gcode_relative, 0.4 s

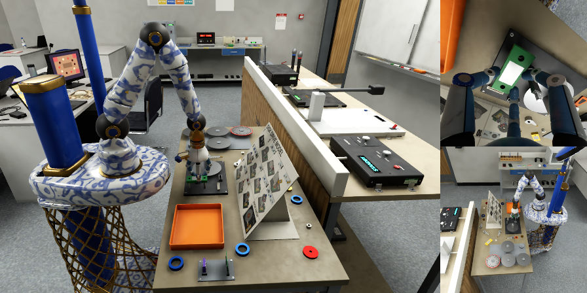R 338 118 870, 1 0 -100, -19 98 0, 38, tips 0 -34 147, 20 12 144, -20 13 145. Base. Camera 557 -789 1512, -12 87 -47, 99 14 0

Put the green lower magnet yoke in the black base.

G91 G1 X0.2 Y0.3 Z-4.6 A0.0 B0.0 C0.0 S23.0
